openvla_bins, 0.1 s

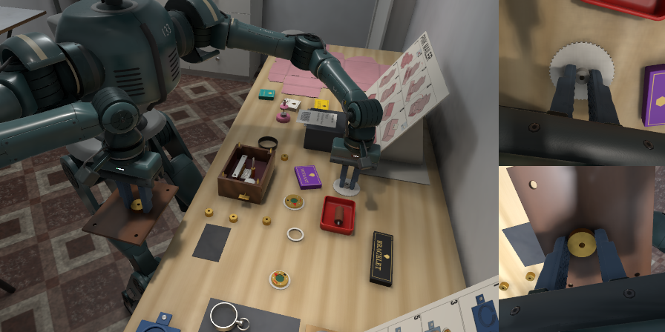R -218 73 715, -2 78 63, -96 -19 20, 29. L 255 44 947, -2 78 63, -96 -19 20, 15. Base. Camera 646, 2 -77 -63

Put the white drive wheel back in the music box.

128 128 128 128 128 128 0 128 126 127 128 128 128 0 128 128 128
